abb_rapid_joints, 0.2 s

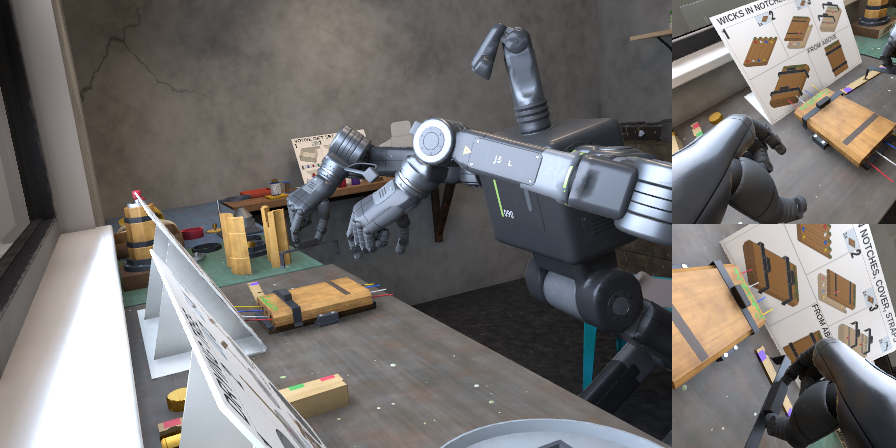R joints 108 46 -80 118 61 -91 44, 520 -178 123, 11 -32 -94, 94 33 0, 22, tips 15 20 124, 15 69 125, 6 45 62, -10 43 56, -22 42 50. L joints 104 63 -73 120 90 -64 54, 472 148 153, -11 -40 -91, -97 26 0, 35, tips 15 -12 124, 15 -82 126, 6 -43 74, -10 -40 66, -22 -39 59. Torso joints 170. Base. Camera 793 1083 390, -26 -95 -18, -95 28 -12
T_ROB_R: MoveAbsJ [107.5,45.6,-80.3,118.4,60.9,-91.1,44.0], vmax, fine, tool0;
T_ROB_R: g_MoveTo 22.2;
T_ROB_R: Set_thumb [15.1,19.7,124.1];
T_ROB_R: Set_index [14.5,68.8,124.9];
T_ROB_R: Set_middle [6.2,45.0,62.3];
T_ROB_R: Set_ring [-10.0,42.9,55.8];
T_ROB_R: Set_little [-21.9,42.1,50.5];
T_ROB_L: MoveAbsJ [104.1,62.7,-73.4,120.1,90.1,-64.0,53.6], vmax, fine, tool0;
T_ROB_L: g_MoveTo 35.2;
T_ROB_L: Set_thumb [15.2,-12.3,124.4];
T_ROB_L: Set_index [15.4,-81.7,125.5];
T_ROB_L: Set_middle [6.1,-43.3,73.9];
T_ROB_L: Set_ring [-9.6,-39.9,65.7];
T_ROB_L: Set_little [-21.5,-38.8,59.3];
Set_torso [170.2];
Set_base [0.0,0.0,0.0];

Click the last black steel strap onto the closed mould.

T_ROB_R: MoveAbsJ [107.7,46.4,-80.2,119.3,63.1,-85.2,36.9], vmax, fine, tool0;
T_ROB_R: g_MoveTo 6.8;
T_ROB_R: Set_thumb [16.2,41.6,119.1];
T_ROB_R: Set_index [17.9,49.4,119.5];
T_ROB_R: Set_middle [6.2,44.6,62.7];
T_ROB_R: Set_ring [-10.3,42.4,56.0];
T_ROB_R: Set_little [-21.6,42.1,50.3];
T_ROB_L: MoveAbsJ [104.2,62.7,-73.4,120.1,90.1,-64.1,53.6], vmax, fine, tool0;
T_ROB_L: g_MoveTo 35.3;
T_ROB_L: Set_thumb [15.3,-12.4,124.4];
T_ROB_L: Set_index [15.5,-81.7,125.5];
T_ROB_L: Set_middle [6.1,-43.3,74.0];
T_ROB_L: Set_ring [-9.7,-40.7,65.0];
T_ROB_L: Set_little [-21.3,-38.8,59.3];
Set_base [-0.1,0.0,0.0];
